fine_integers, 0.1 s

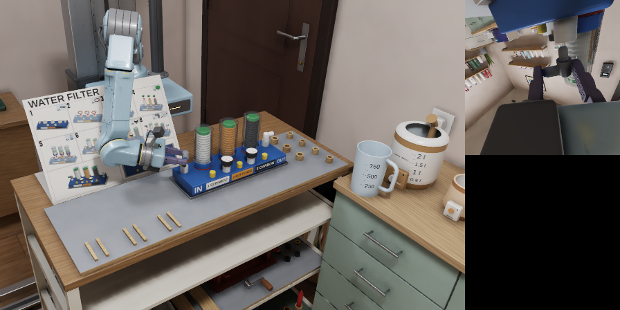R 592 -72 910, 47 85 -22, -87 48 0, 41. Base. Camera 1548 -616 1584, -69 52 -51, 58 81 5
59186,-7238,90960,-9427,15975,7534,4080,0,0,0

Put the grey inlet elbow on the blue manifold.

58899,-7205,90447,-9419,15980,7534,3145,1,7,1
